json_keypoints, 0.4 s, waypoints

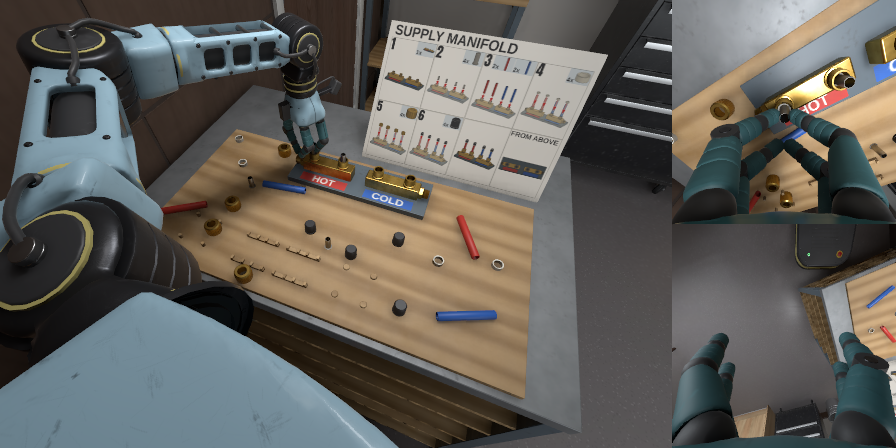R 447 -320 360, 0 0 -100, 0 100 0, 112, tips 19 -66 131, 19 66 131, -19 66 131, -19 -66 131. L 467 485 98, 0 0 -100, -14 -99 0, 7, tips 19 12 130, 19 -11 131, -19 -7 129, -19 7 129. Base. Head 44 53. Camera 107 52 562, 43 42 -80, 69 -72 0
{"right": {"points": [447.1, -319.6, 480.1, 446.8, -385.6, 360.2, 446.9, -253.9, 360.0], "thumb": [18.6, -65.9, 131.1], "index": [18.6, 65.8, 131.2], "middle": [-18.6, 65.8, 131.2], "ring": [-18.6, -65.8, 131.2]}, "left": {"points": [466.8, 485.5, 217.6, 465.3, 471.7, 97.7, 469.1, 498.4, 97.6], "thumb": [18.6, 11.9, 130.4], "index": [18.6, -11.2, 130.7], "middle": [-18.6, -7.4, 128.8], "ring": [-18.6, 7.5, 128.9]}, "base": [0.0, 0.0, 0.000], "head": [0.763, 0.922]}

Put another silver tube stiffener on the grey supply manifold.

{"right": {"points": [447.5, -319.5, 480.2, 447.4, -385.4, 360.3, 447.4, -253.7, 360.2], "thumb": [18.6, -65.8, 131.2], "index": [18.6, 65.7, 131.2], "middle": [-18.6, 65.7, 131.2], "ring": [-18.6, -65.7, 131.2]}, "left": {"points": [466.3, 486.4, 210.1, 465.4, 476.0, 90.1, 468.3, 495.8, 90.0], "thumb": [18.6, 8.5, 129.0], "index": [18.6, -5.8, 128.5], "middle": [-18.6, -6.4, 128.4], "ring": [-18.6, 6.5, 128.5]}, "base": [-0.1, 0.0, 0.000], "head": [0.757, 0.921]}
